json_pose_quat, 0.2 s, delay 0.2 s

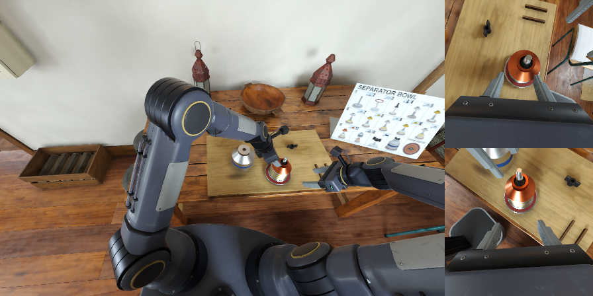R 380 -296 162, 32 40 -86, 78 -62 0, 72. L 462 -163 151, 17 -51 -85, -95 -32 0, 58. Base. Camera 45 7 754, 59 7 -80, 12 -99 0
{"right": {"position": [0.380, -0.296, 0.162], "rotation": [0.116, -0.868, -0.417, -0.242], "gripper": 0.072}, "left": {"position": [0.462, -0.163, 0.151], "rotation": [0.163, 0.780, -0.560, 0.225], "gripper": 0.058}, "base": [0.000, 0.000, 0.000]}

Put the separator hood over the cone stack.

{"right": {"position": [0.381, -0.296, 0.162]}, "left": {"position": [0.485, -0.077, 0.171], "rotation": [0.143, 0.816, -0.510, 0.230], "gripper": 0.074}}
